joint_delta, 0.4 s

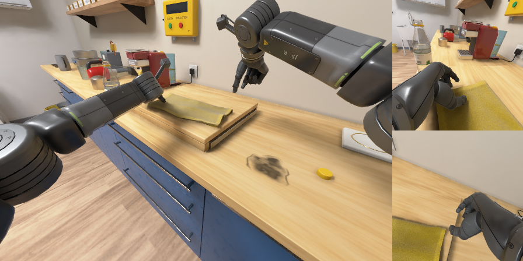R joints 137 18 -100 50 -105 85 -96, 747 -199 154, 28 15 -95, 66 -75 7, 23, tips 15 20 124, 15 72 126, 6 44 75, -10 40 66, -21 39 60. L joints 118 10 -93 44 -135 57 -66, 866 114 73, 66 -32 -68, -59 -78 -21, 25, tips 16 -18 124, 15 -74 125, 6 -44 74, -10 -40 66, -22 -39 60. Torso joints 118. Head -4 16. Camera 233 -7 296, 85 -7 -53, -7 -100 2

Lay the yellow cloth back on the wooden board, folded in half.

R500500500501500500500499t500500501i500500500m500500500r500500500l501500500 L509496510465519485466501t499501500i500500500m500500500r500500501l500500500
